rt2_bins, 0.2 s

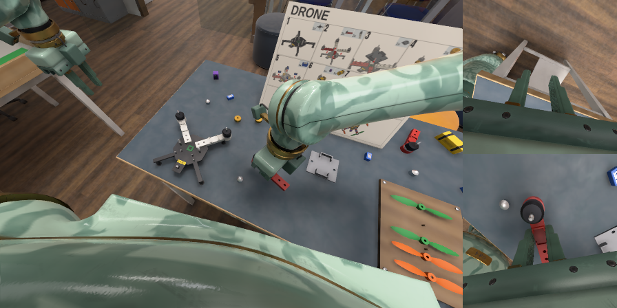R 323 -40 67, 0 0 -100, 84 -54 0, 19. L 437 519 121, 0 0 -100, 100 3 0, 31. Base. Head 14 62. Camera 154 16 433, 46 12 -88, 25 -97 0

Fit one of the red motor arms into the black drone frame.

0 124 147 137 128 128 206 234 128 128 128 128 128 128 183 128 128 128 128 128
